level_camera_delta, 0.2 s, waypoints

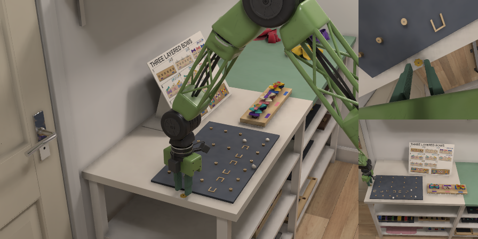R -17 895 1293, 0 100 0, 73 0 -68, 29. Base. Camera 910, -1 45 89, 100 3 0

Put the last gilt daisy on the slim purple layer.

R501513500 B500500500
